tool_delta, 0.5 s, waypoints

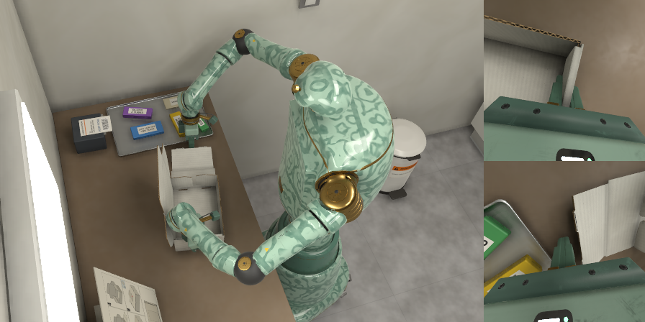R -100 1687 1267, 2 97 -24, 12 -24 -96, 0. L -24 1679 855, 38 92 4, 12 0 -99, 9. Base. Camera 1705, 4 81 58, 100 -5 0

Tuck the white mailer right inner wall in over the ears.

R498555472494500500501 L501499504500504501491 B500500500
